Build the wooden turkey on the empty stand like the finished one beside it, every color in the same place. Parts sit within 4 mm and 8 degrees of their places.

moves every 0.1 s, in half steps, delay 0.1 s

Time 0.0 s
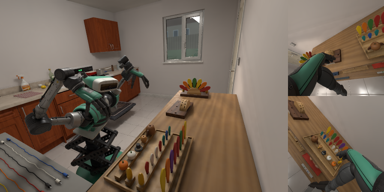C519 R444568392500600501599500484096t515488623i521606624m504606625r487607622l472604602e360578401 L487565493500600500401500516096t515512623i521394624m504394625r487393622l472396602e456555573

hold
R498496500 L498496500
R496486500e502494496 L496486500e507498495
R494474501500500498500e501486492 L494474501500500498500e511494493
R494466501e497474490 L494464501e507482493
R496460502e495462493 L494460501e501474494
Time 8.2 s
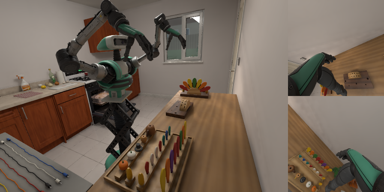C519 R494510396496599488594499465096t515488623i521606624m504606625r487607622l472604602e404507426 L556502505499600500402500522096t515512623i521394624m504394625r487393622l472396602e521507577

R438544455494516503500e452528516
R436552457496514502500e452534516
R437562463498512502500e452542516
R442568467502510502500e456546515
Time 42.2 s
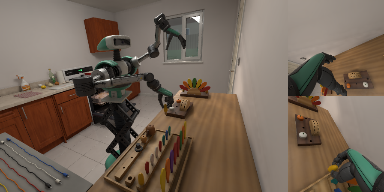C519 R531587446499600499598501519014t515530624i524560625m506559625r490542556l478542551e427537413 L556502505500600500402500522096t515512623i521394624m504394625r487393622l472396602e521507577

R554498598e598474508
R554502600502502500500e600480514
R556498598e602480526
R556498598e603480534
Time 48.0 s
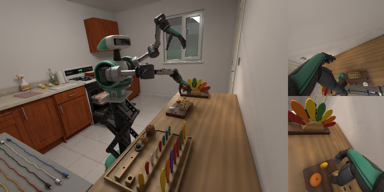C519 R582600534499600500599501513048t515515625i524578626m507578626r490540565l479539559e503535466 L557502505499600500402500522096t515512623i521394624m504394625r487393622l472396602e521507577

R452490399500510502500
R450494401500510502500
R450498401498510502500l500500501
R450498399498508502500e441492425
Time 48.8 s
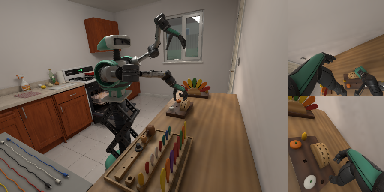C519 R562597493500600500600500499048t515515625i524578626m507578626r490541566l479539560e480530431 L556502505500600500402500522096t515512623i521394624m504394625r487393622l472396602e521506577

R452498401500508502500e417504450
R450502401498510502500e412508454
R452500401498510500500e411510460
R452498401500510500500e410506469
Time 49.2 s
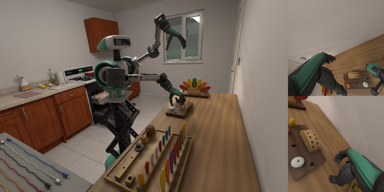C519 R551598471499600500600501492048t515515625i524578626m507578626r490541566l479539560e461532419 L556502505499600500403499522096t515512623i521394624m504394625r487393622l472396602e521507577

R450504401500510502500
R452498401500508500500
R452500401500508500500
R452500403500510500500
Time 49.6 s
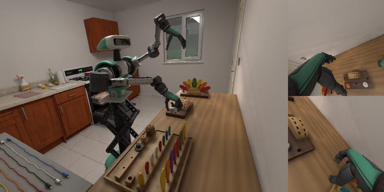C519 R541597450500600500599500485048t515515625i524578626m507578626r490541566l479539560e442534414 L556502505500600500402500522096t515512623i521394624m504394625r487393622l472396602e521507577

R452500403500510502500
R452500401500510502500
R452498401500510500500
R452500401500510500500
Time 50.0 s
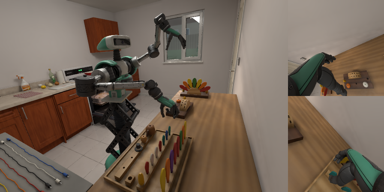C519 R531597429499600500598501478048t515515625i524578626m507578626r490541566l479539560e424538414 L556502505499600500402500522096t515512623i521394624m504394625r487393622l472396602e521507577

R452500401498508500500
R452500401498508500500e451514514
R452500401500510500500e459516513
R454500401500510500500e467514512
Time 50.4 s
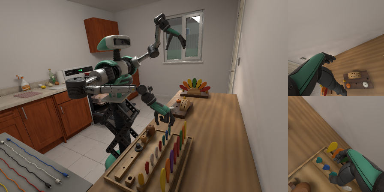C519 R521597408500600500596500472048t515515625i524578626m507578626r490541566l479539560e412541416 L556502505500600500402500522096t515512623i521394624m504394625r487393622l472396602e521507577

R454498401500510500500
R452500401500510500500
R450502401500510500500
R452502403500508500500
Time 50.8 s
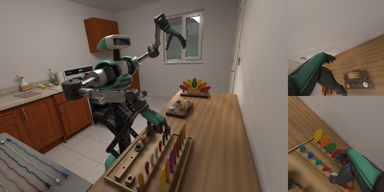C519 R511597387500600500594500465048t515515625i524578626m507578626r490541566l479539560e406543418 L556502505500600500402500522096t515512623i521394624m504394625r487393622l472396602e521506577

R452504403500508500500
R452506401498510500500e504506500
R454508401498510500500
R456512407500510500500
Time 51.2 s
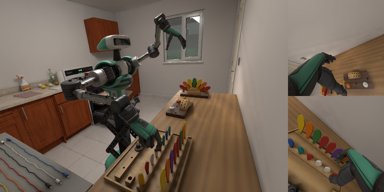C519 R500598366500600500591500459048t515515625i524578626m507578626r490541566l479539560e406543418 L556502505500600500402500522096t515512623i521394624m504394625r487393622l472396602e521507577

R459516414500508500500
R468520435498506500500
R481522460498504500500
R492516483
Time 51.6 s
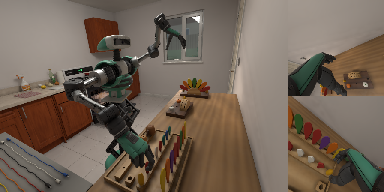C519 R492602348500600500589500454048t515515625i524578626m507578626r490541566l479539560e410542417 L556502505500600500402500522096t515512623i521394624m504394625r487393622l472396602e521507577

hold
hold
hold
hold
